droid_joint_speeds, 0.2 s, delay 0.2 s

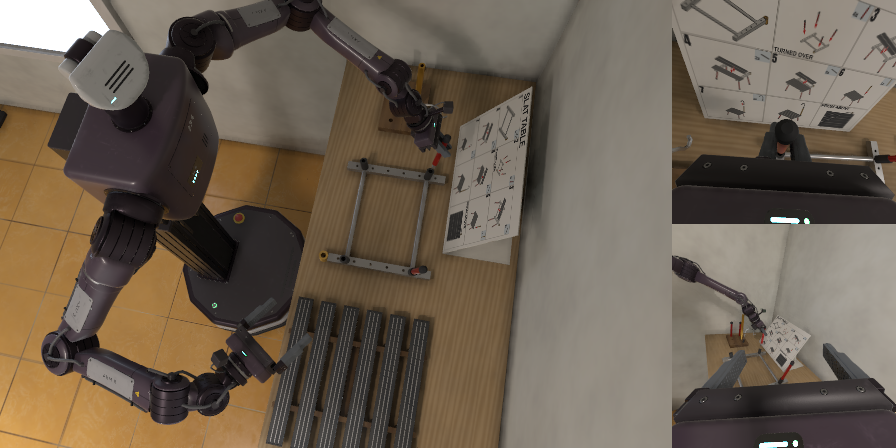R joints -40 45 52 122 -55 43 -150, 402 -301 423, 56 82 -7, 80 -52 30, 110. L joints 64 50 -83 76 -33 -17 -75, 679 277 165, 61 -13 -78, 0 -99 17, 15. Torso joints 881. Base. Camera 605 -428 1541, -13 30 -95, 98 21 -6

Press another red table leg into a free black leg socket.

[0.00, 0.00, 0.00, 0.00, 0.00, 0.00, 0.00, 0.00, -0.06, -0.04, -0.02, -0.07, 0.09, 0.01, -0.04, 1.00, 0.000, 0.000, 0.000, 0.00]
